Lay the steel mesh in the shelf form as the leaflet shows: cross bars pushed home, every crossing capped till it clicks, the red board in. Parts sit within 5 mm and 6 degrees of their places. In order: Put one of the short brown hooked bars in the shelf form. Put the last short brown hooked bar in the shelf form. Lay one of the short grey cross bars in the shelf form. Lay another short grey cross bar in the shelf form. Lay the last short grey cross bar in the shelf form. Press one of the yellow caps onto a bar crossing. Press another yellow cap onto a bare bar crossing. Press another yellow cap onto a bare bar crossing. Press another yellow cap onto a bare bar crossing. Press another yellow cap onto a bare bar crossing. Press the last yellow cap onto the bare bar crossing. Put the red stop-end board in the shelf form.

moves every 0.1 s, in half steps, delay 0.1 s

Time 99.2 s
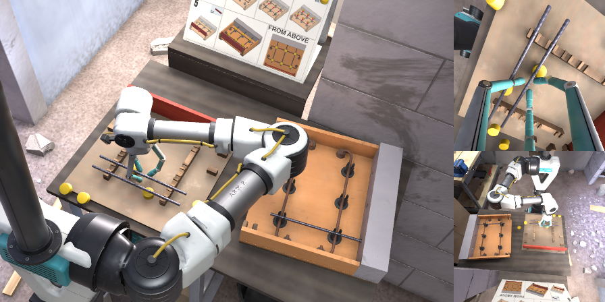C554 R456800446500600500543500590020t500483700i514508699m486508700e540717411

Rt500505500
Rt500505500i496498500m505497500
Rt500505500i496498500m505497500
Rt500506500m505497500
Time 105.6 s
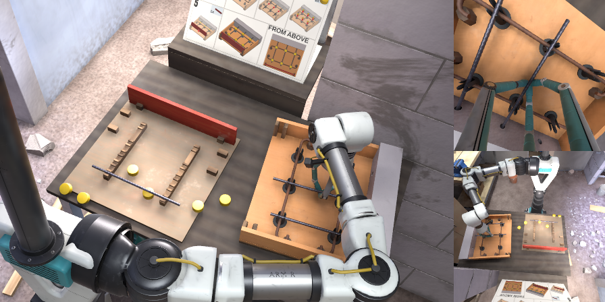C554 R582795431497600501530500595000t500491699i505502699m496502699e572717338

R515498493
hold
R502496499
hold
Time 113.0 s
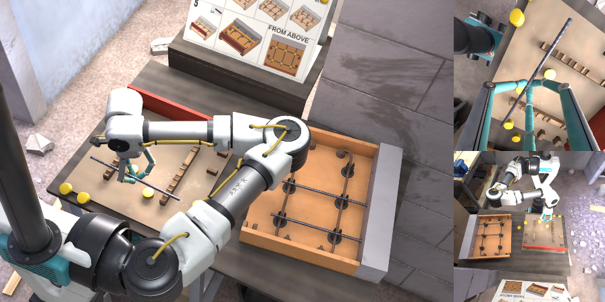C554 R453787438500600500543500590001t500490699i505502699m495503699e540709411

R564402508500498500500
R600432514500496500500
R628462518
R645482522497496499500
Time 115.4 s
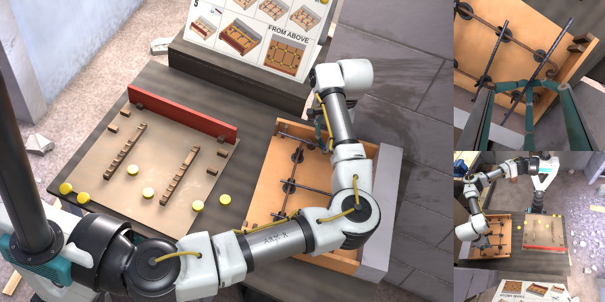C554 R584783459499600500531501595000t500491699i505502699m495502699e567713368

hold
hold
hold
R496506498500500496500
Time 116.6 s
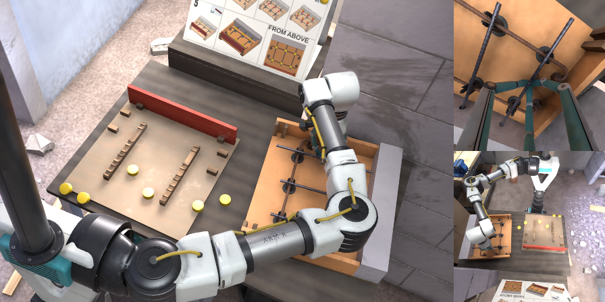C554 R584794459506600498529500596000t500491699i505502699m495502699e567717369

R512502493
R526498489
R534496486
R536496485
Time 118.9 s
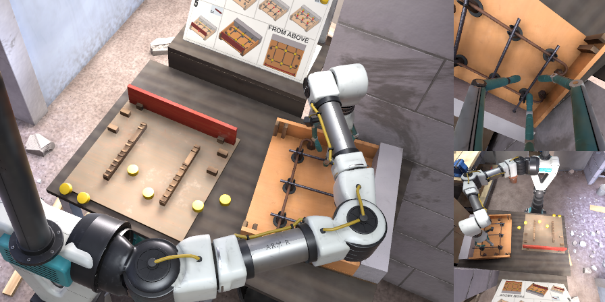C554 R579779451506600499529499596045t500471700i525514699m475515699e570712359

R352492449499502505500e507496461
R351496450
R349498451500500504500
R349500451500500504500
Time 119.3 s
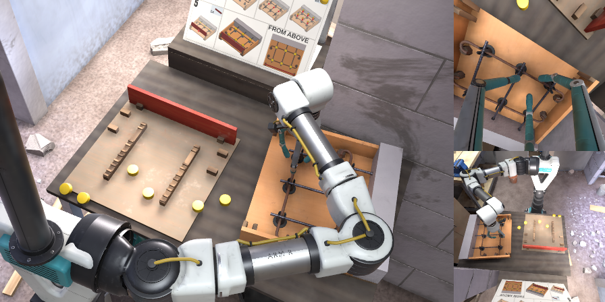C554 R554777443504600499530499595046t500471700i525515699m475515699e571711353

R351498450501500506500
R353502451
R364518454499502505500e498500513
R380538461
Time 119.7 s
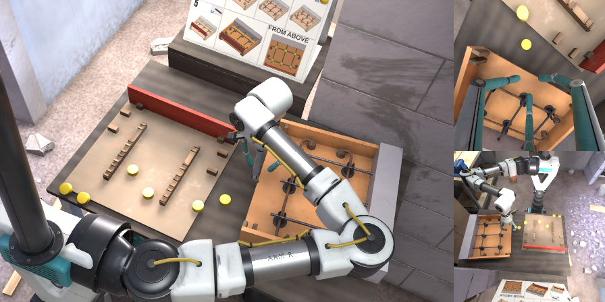C554 R529778435502600501530499595046t500471700i525515699m475515699e570711354

R411562470
R441578480500500504500
R469576488
R487560494
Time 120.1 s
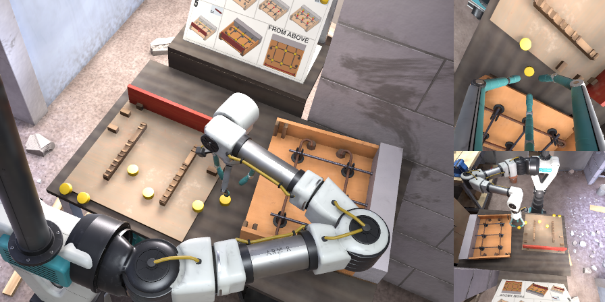C554 R515789430501600500531500595046t500471700i525515699m475515699e570715357

R496536498
R497516499
hold
hold
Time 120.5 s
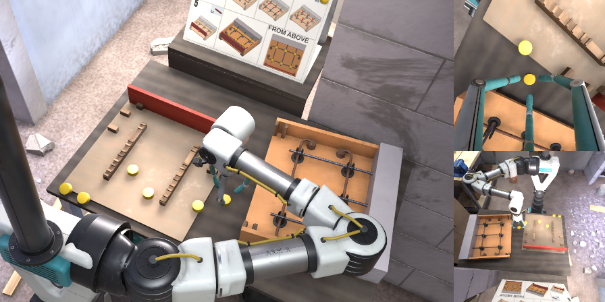C554 R514795430500600500531500595046t500471700i525515699m475515699e570718357

hold
hold
R497508499
R497520499
R497534499
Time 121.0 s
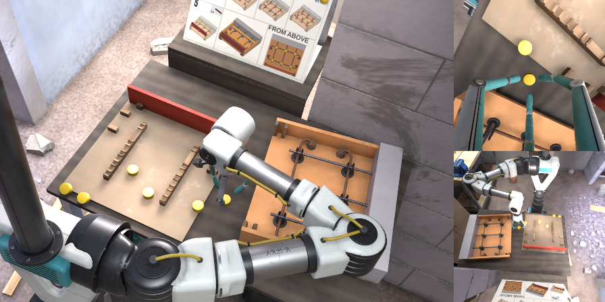C554 R514797430500600500531500595046t500471700i525515699m475515699e570718357

R497542499499498498500
R496538498
R497528499t500503500i498499500m502499500e501508497
R497516499t500505500i496498500m504497500e501502495
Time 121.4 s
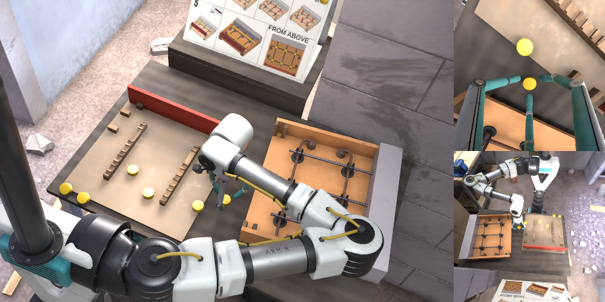C554 R514803429500600499530500595045t500471700i525514699m475514699e570721358

R497508499t500505500i496498500
Rt500505500i496498500m504498500
Rt500505500i496498500m504498500
Rt500505500i496498500m504498500
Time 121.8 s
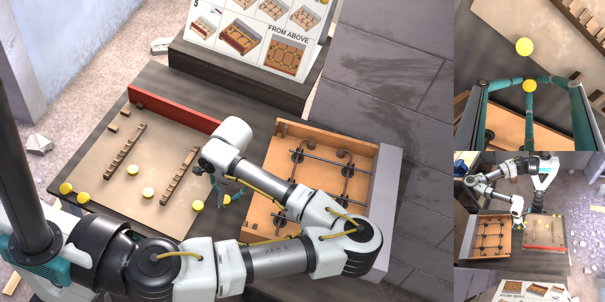C554 R514805430500600500530500595032t500479700i520512699m480511699e570721358

Rt500505500i496498500m504498500
Rt500501500i499499500m501499500
Rt500505498i494496498m507496498
R499488498t500509497i489493496m512493496
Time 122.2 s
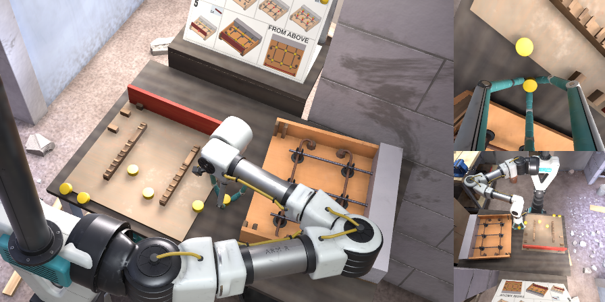C554 R514805430500600500530500595029t500481700i518511700m482511700e570721358

R499470498t500511496i486491495m515492495
R497442499m514492495
R497414499i486492495
R506396494
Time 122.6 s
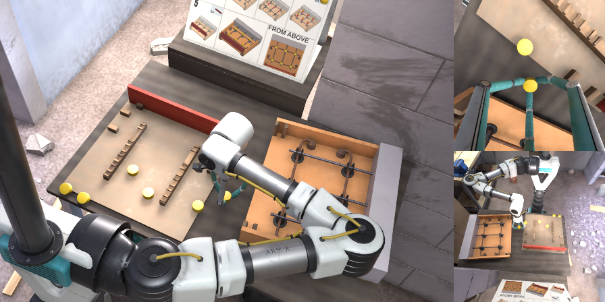C554 R514797430501600500530500595026t500483699i518511699m483510699e570718358

R519390489
R543402478
R573424465e508470420
R601452455
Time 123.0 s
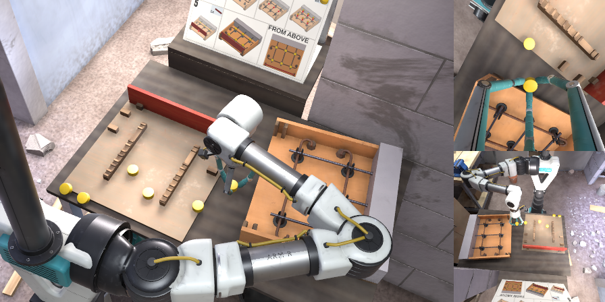C554 R521780427501600500530500595026t500483699i518511699m482510699e571712350

R619474446
R627488444t500508498m515493495
R631494442
R631498442
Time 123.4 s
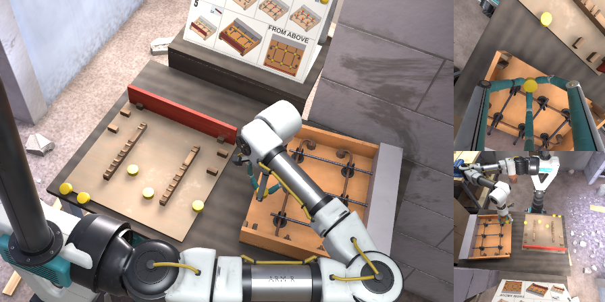C554 R542777418500600500530500595026t500482699i518511699m483510699e571713331

R631498439
R630498440
R630498440
R626500442
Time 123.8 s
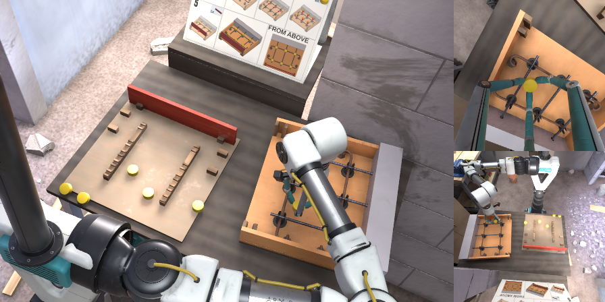C554 R565778408500600500530500595026t500482699i518510699m483510699e569714317

R623506444
R603516454
R573524465
R540522481i485493495m515494495
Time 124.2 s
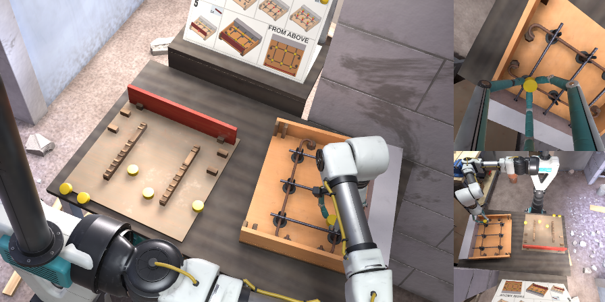C554 R584780400500600500530500595026t500482699i518510699m483510699e567715310

R517514490
hold
hold
hold
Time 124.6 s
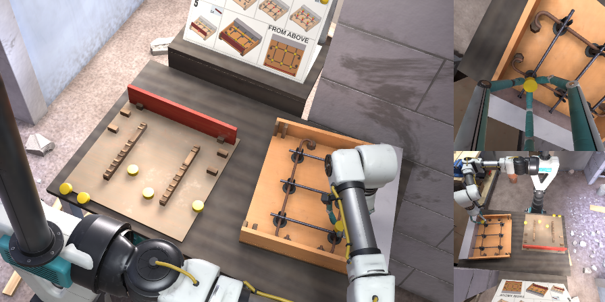C554 R587782399500600500530500595026t500482699i518511699m483510699e567715309

R497500502
R497506502
R497512502
R498516501
R497518499
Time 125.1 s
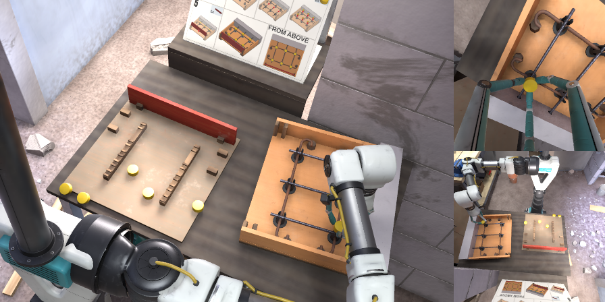C554 R586784399500600500530500595026t500482699i518511699m483510699e567716309

R497520499
R497516499
R497512499
hold
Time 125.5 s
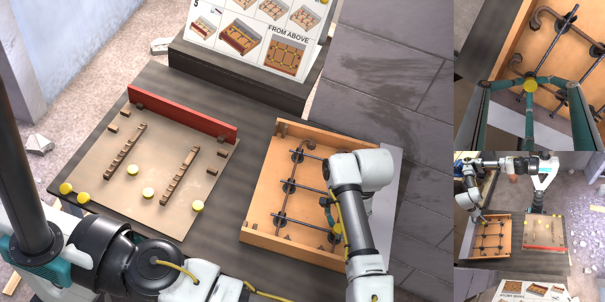C554 R587787399500600500530500595026t500482699i518511699m483510699e567716309

hold
hold
Ri484494495
hold
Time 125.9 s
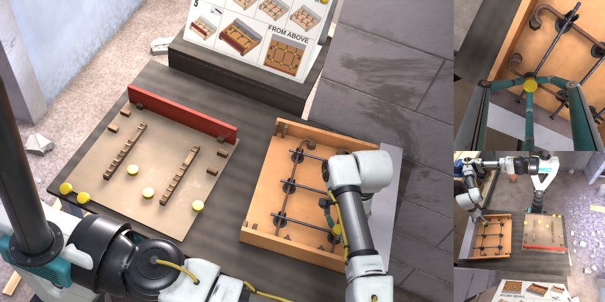C554 R587788399501600500530500595026t500482699i518511699m483510699e567716309

hold
R497504499
R497512499
R497518499
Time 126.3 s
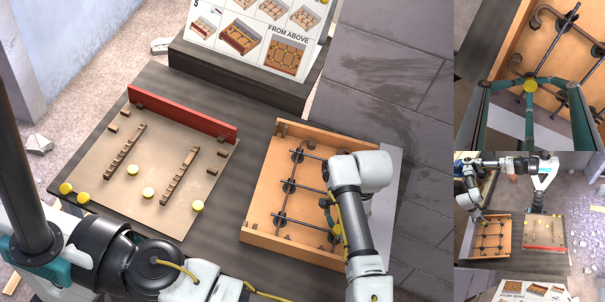C554 R586789399500600500530500595026t500483699i517511699m483510699e567716309

R497518499
R497518499
R497514499
R497508499
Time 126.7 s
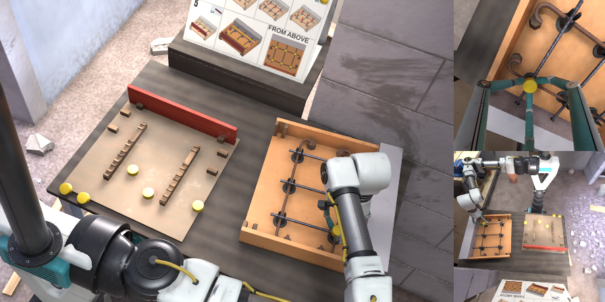C554 R586790399501600500530500595026t500482699i517511699m483510699e567716309

R497500499
R497494499
R497488499
hold
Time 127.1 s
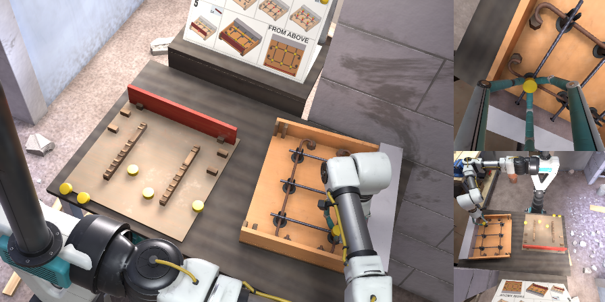C554 R586790399501600500530500595026t500482699i517511699m483511699e567716309

R497490499t500506499i488494496m513494496
Rt500505499i489495496m512495496
Rt500507499i487494496m513494496
Rt500508497i486493495m514494495
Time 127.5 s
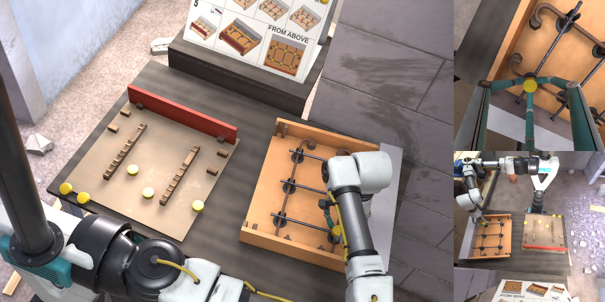C554 R587789399500600500530500595027t500482699i517511699m483511699e567716309

Rt500509497i485493495m515493495
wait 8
Rm514492495e498502501
Rt500507498i486494496m513493496
R497494499t500503499i494497498m506497498e498502501
Rt500499500i501500500m500501500e498502501
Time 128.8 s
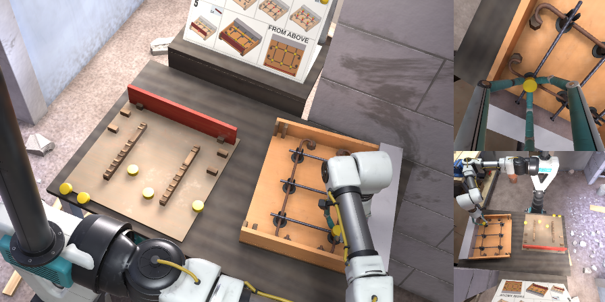C554 R587789399500600500530500595027t500481699i518511699m483511699e567716309

Ri501501500m499501500
Rt500499500i501501500m499501500
R495482499t500498500i501501500m498501500
R490462499t500497500i503502500m497502500
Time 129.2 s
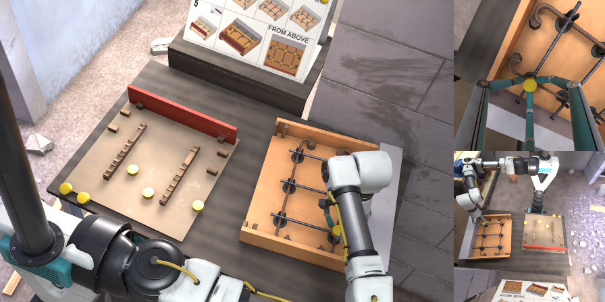C554 R587788399501600500530500595031t500479699i519512699m481512699e567716309

R469438507t500492500i506503500m494503500
R441422515i505502500m495502500
R407430524
R376452531e509490527
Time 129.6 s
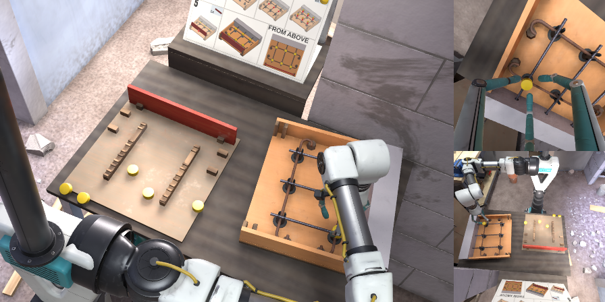C554 R579777402501600500530500595045t500471699i525514699m475515699e567715311

R356474536e513488537
R347486541
R344494541
R342498540
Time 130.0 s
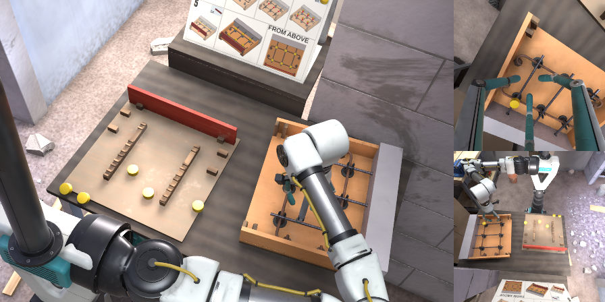C554 R554774408501600500530500595045t500471699i525514699m475515699e569713319

R342498540
R343498539
R376498531
R420498518e502464546
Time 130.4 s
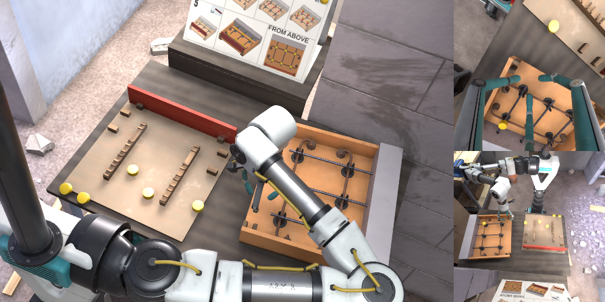C554 R528774415502600500530500595045t500471699i525514699m475515699e572713336

R456498508
R474496504
R479496504501502502500
R480498503
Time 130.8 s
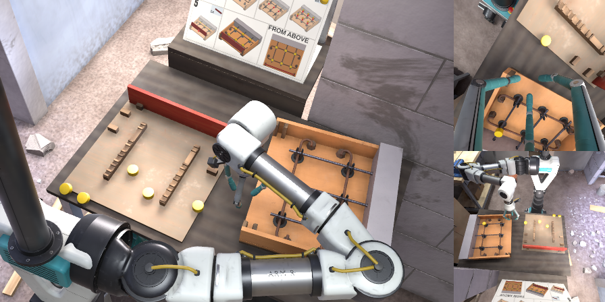C554 R522774416501600500530500595045t500471699i525514699m475515699e571708340

R480498503
R479498504
R480498505
R480498505
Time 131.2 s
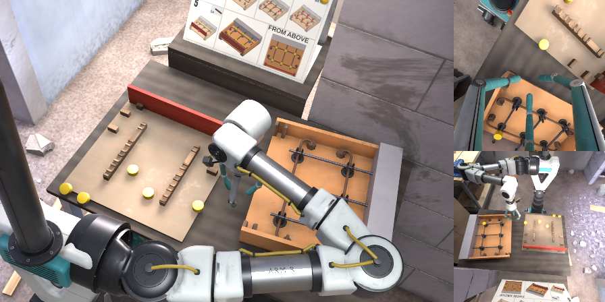C554 R519775417501600500531500595045t500471699i525514699m475515699e571708342

R479498504
R479496504
R480496503
R480498505
